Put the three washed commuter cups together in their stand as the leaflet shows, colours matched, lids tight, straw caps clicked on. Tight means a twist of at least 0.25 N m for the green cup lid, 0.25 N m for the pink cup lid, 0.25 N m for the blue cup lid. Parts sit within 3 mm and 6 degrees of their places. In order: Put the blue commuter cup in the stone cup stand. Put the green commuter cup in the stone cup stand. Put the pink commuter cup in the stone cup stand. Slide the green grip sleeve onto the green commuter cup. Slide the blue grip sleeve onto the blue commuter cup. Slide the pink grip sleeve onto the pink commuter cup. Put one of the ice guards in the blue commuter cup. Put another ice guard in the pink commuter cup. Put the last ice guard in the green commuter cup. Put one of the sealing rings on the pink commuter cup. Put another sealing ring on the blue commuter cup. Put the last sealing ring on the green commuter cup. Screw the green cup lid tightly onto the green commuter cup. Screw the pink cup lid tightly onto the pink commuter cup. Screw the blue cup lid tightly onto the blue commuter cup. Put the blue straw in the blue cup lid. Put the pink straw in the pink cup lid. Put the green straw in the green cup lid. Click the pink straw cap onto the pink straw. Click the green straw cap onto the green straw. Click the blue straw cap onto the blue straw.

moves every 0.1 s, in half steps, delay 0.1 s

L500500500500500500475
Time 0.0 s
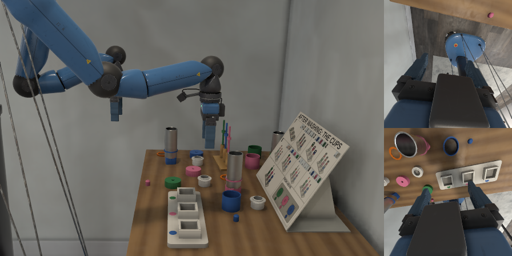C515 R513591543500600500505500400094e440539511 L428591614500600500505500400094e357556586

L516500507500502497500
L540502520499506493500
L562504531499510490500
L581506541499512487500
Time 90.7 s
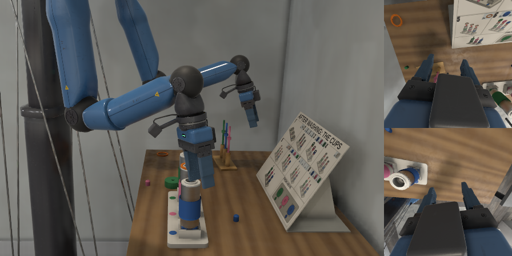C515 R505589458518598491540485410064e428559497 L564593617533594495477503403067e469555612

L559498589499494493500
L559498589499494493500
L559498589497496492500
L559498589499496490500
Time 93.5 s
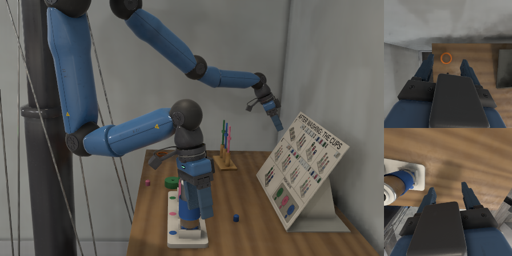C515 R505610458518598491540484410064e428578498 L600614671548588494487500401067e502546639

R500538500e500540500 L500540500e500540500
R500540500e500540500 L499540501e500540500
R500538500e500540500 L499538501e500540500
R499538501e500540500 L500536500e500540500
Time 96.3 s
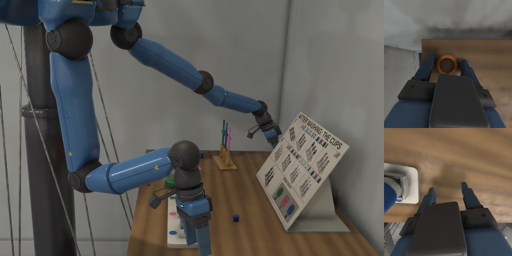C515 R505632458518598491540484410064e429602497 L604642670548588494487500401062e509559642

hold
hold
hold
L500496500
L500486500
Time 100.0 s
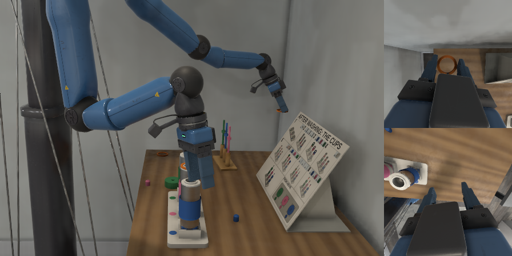C515 R505589458518598491540485410064e428559497 L603591670548587494487500401050e504524639

hold
L486498477500504503500
L470498451501508504500
L459498428503512503500
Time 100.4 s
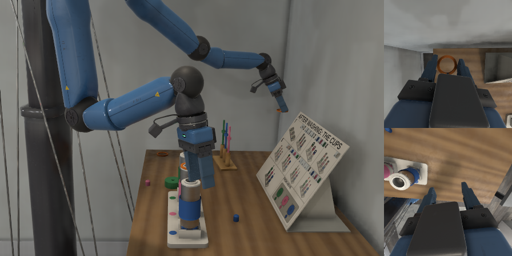C515 R505589458518598491540484410064e428559497 L601591666547588493485500401050e501530636

L453496411501518501500
L447498403501518504500
L446500401501518504500
L446500401500520503500
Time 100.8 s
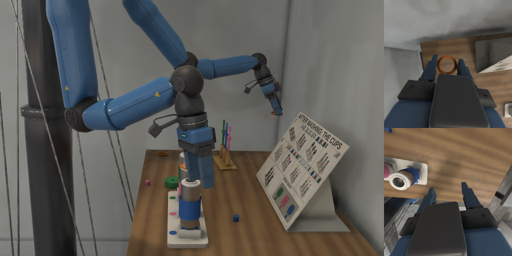C515 R505589458518598491540484410064e428559497 L590590647544589489473502404050e488544625

L446498401500520503500
L444498400500520503500
L444498400500520503500
L444498400500520503500
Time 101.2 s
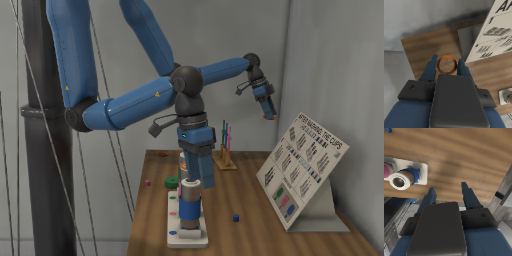C515 R505589458518598491540484410064e429559497 L578590625540590484459502409050e476551616

L446500401499520504500
L446500401499520504500
L446498401500520503500
L446498401500520503500
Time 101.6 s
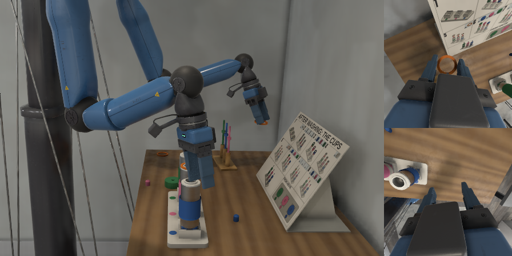C515 R505589458518598491540484410064e428559497 L567590606536591479448501415050e469555611

L446498401499520501500
L444498400499520501500
L446498401499520501500
L446498401499520501500
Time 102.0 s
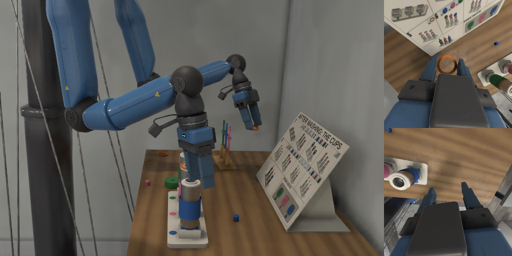C515 R505589458518598491540484410064e429559497 L555589585531592475436501424050e460557606

L446498401499520501500
L444498403499518501500
L444498403497518500500
L446498401497520500500
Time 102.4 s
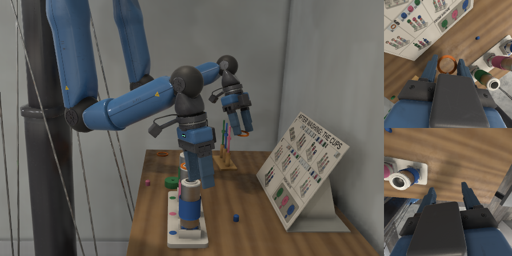C515 R505589458518598491540484410064e429559497 L541589560526592470424500435050e453559603

L446498401497520500500
L446498401497520500500
L444498403496520501500
L447498403496520501500
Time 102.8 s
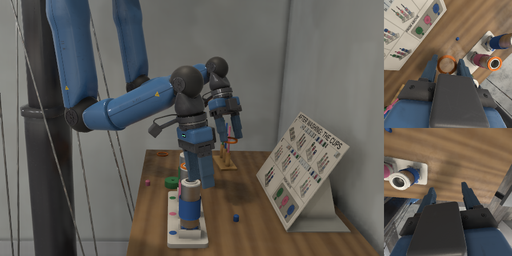C515 R505589458518598491540484410064e428559497 L529588538522591465415500447050e452559600

L446500401497522500500
L446502401497522500500
L446500401496520499500
L446500401496520499500
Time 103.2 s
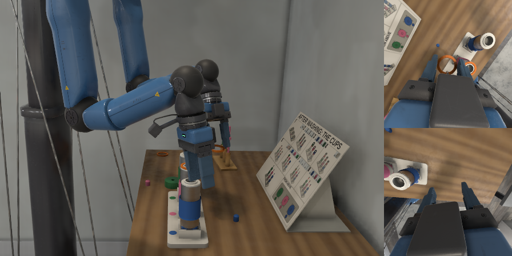C515 R505589458518598491540484410064e429559497 L516589517516591461408499461050e453558593

L447502403496522499500
L449506407496522499500
L450512414493522499500
L463520435493522499500
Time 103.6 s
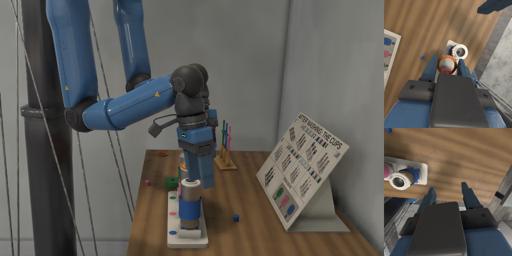C515 R505589458518598491540484410064e428559497 L504590496510589456403500476050e454556585

L479526459494520497500
L493516482496512499500
L499506496
hold
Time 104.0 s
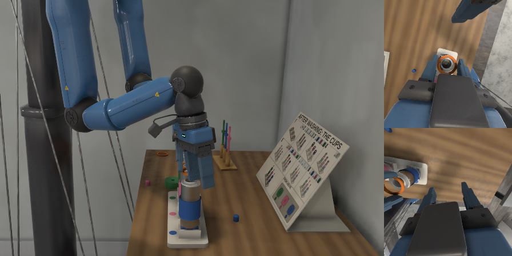C515 R505589458518598491540485410064e428559497 L500594488506588452401500488050e455555583

hold
L499510501501500499500
L499520501
L499522501
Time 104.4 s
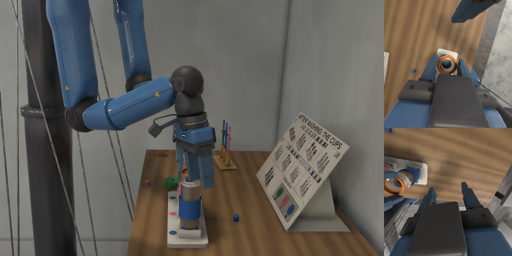C515 R505589458518598491540484410064e428559497 L500596489506588453401501488050e454555584

L500520500
L500518500
L500514500
L500508500
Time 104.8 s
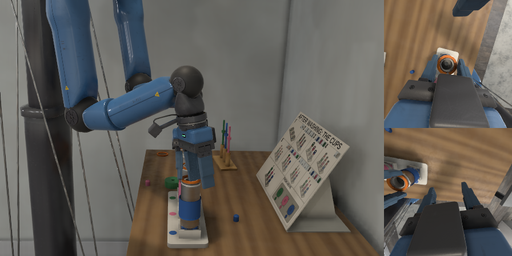C515 R505589458518598491540484410064e428559497 L500600489506588453401501488050e454555584

hold
hold
L500502500501500501514
hold
hold
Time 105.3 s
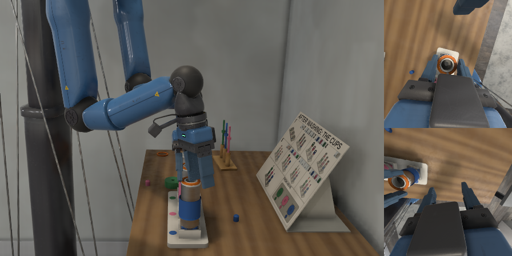C515 R505589458518598491540484410064e428559497 L500601488506588453401500488050e454555584

hold
hold
hold
L499488510
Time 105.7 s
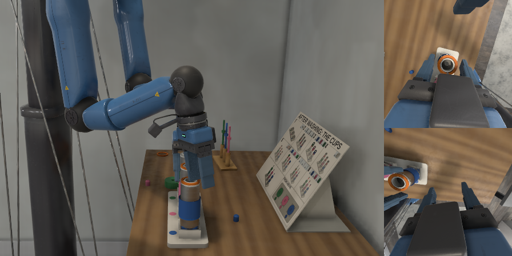C515 R505589458518598491540485410064e428559497 L500601488506588453401500488064e454555584

L497468525503498500500
L496462550509496503500
L496470575511492506500
L495484593513490507500
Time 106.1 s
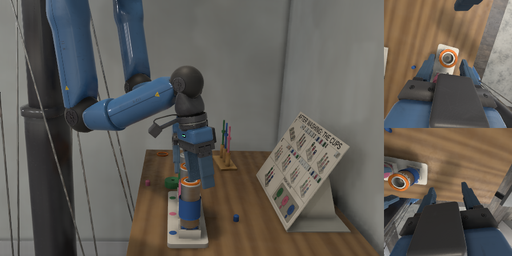C515 R505589458518598491540485410064e429559497 L499595497506590457401500486064e452557589

L495494602514490506500
L495498605514490506500
L495502605514492506500
L495504605513492504500
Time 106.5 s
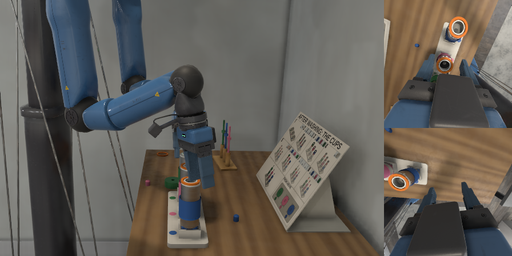C515 R505589458518598491540485410064e429559497 L499593516505594465402497479064e448559597

L494506603513490504500
L494508603514490506504
L494510603516490504500
L494512603514490503500
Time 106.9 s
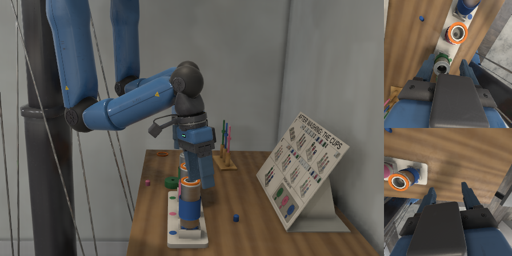C515 R505589458518598491540485410064e429559497 L497594539504597474404496472064e440560607

L492514605513490504500
L492516605513490504500
L491518603514490503500
L491520603514490503500
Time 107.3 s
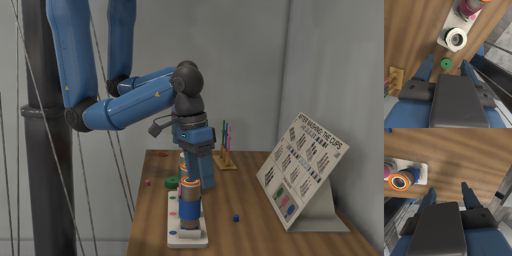C515 R505589458518598491540485410064e428559497 L496598565502599485407497463068e427559615

L491520603514490503500
L491518598514490503500
L492518593514490503500
L495516579511492503500
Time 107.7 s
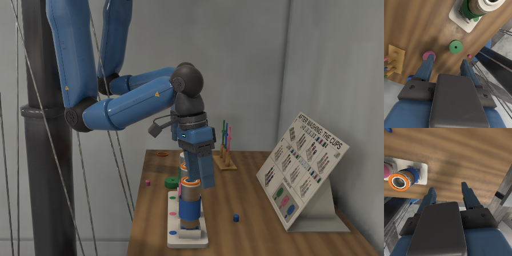C515 R505589458518598491540485410064e428559497 L494602587501600494410498456068e418557614

L496512561510494501500
L496506538
L497504517
hold
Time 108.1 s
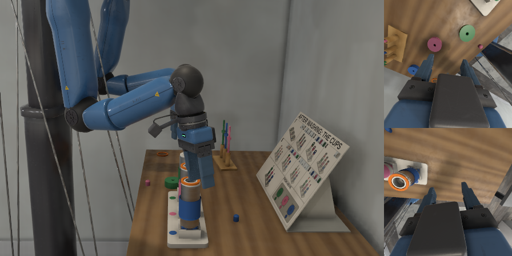C515 R505589458518598491540484410064e428559497 L493604598500600499412500453068e415556612

L500500500
hold
B496500500
B485501500
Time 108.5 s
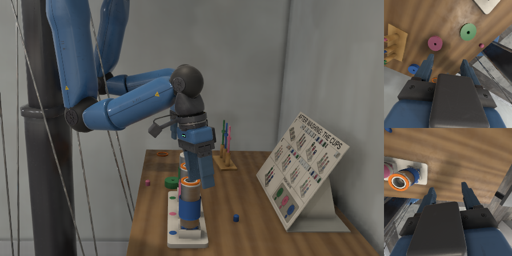C515 R505589458517598491540485410064e428559498 L493604598500600500412500453068e414556612

B469502500
B456502499
B450502499
B449502500
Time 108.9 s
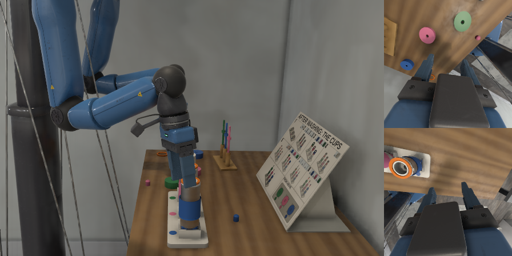C515 R488589461517598491540485409064e411559501 L476604602500600500412500453068e398556616

R497498500 B455502500
B468501500
B484501500
hold
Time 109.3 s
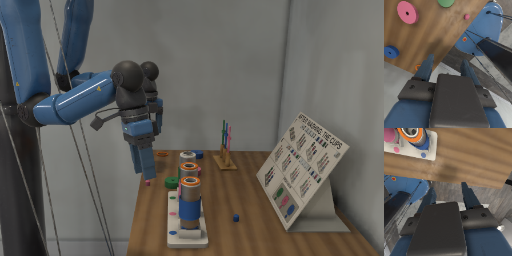C515 R471588465518598491539484409064e396559505 L459604606501600499412501453068e383556620

hold
hold
hold
hold
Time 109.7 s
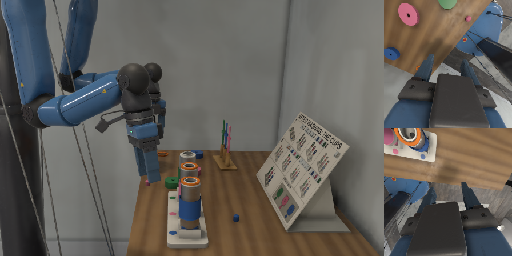C515 R474589465517598491540485409064e397559505 L462604605500600500412500453068e383556620

hold
hold
hold
hold
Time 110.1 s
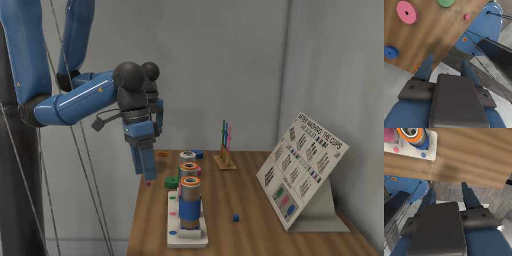C515 R473589465518598491539484409064e396559505 L461604605500600500412500453068e383556620

L503502503
L506510523501492501500
L513522547501484504500
L520532568501478507500
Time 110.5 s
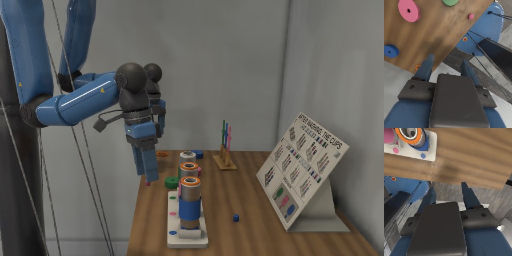C515 R473589465518598491539484409064e397559505 L463607610499600500415499448068e385557617

L527540580503472506500
L529544588503470506500
L525544592504470504500
L515542593504470501500
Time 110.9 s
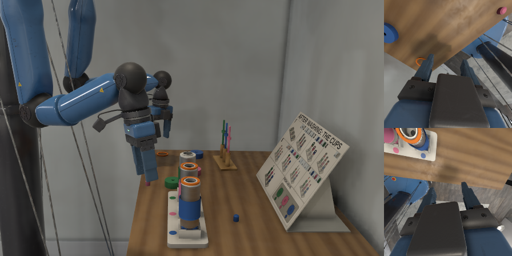C515 R473589465518598491540485409064e397559505 L469616629494600500428496430068e394559612

L508542595503470497500
L502544595503470494500
L499548592503470494500
L500548585503472494500
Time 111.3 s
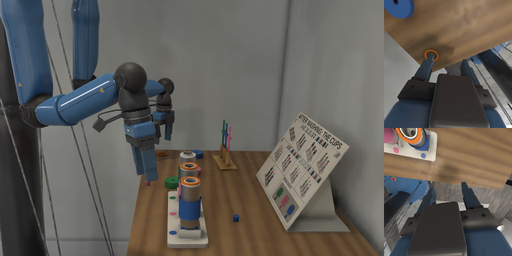C515 R473589465518598491539485409064e397559505 L470627650497600500446498416068e402560612

L499548575501474496500
L499548550501478496500
L500542525503484497500
L499524510
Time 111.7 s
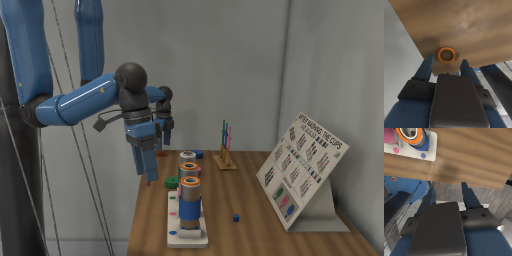C515 R473589465518598491540485409064e397559505 L470636661499600499460499408068e407560615

L499506501501498499500
hold
hold
L503512500
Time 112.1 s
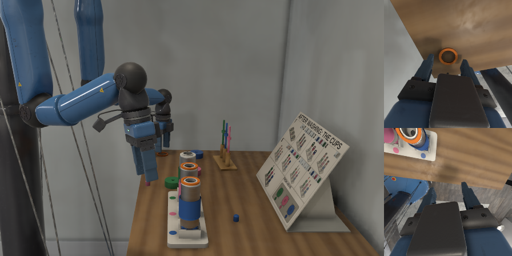C515 R473589465518598491539484409064e397559505 L469638661500600500462500408068e407560615

L501526499
L500528497
L500522500
L500510500
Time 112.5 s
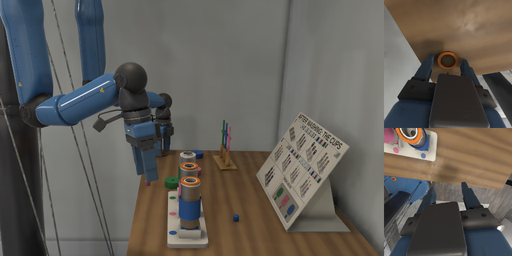C515 R473589465518598491540484409064e397559505 L470644661500600500462500408068e409560616

hold
L500500500500500500471
L500500500
hold
hold
